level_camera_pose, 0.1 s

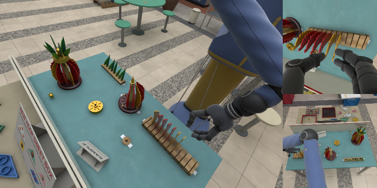R 319 559 294, -40 91 5, 63 32 -71, 24, tips 0 -24 177, 15 22 178, -15 22 178. Base. Camera 813, 10 76 65, 99 -13 0
R580640323460591505563532429024t500500500i500500500m500500500 B500500500

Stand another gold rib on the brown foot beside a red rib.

R581649322460591508557532424023
